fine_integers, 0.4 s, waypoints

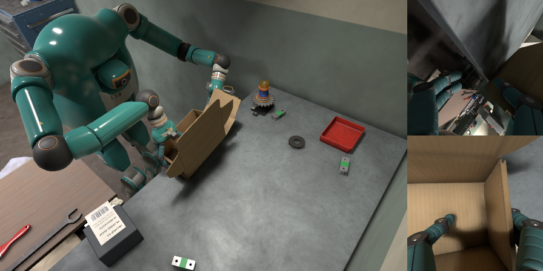R 474 -146 886, 34 -10 -93, -30 -95 -1, 76, tips 0 -46 145, 12 47 146, -12 47 146. L 479 102 879, 11 -82 -56, 48 -45 75, 59, tips 0 44 147, 12 -32 147, -12 -32 146. Base. Camera 896 -592 1614, -38 57 -72, 88 46 -10
47415,-14577,88637,30117,-4690,5560,7598,0,-4636,14542,1152,4674,14638,-1151,4670,14644,47933,10250,87874,20882,6059,-1724,5898,0,4402,14725,1151,-3211,14652,-1152,-3201,14650,0,0,0

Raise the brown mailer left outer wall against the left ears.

47482,-14522,88522,29683,-4580,5428,5722,0,-4158,14543,1152,4106,14699,-1152,4115,14696,48068,10140,88424,21085,5938,-1559,5577,0,4028,14565,1152,-3195,14646,-1151,-3192,14621,18,30,1
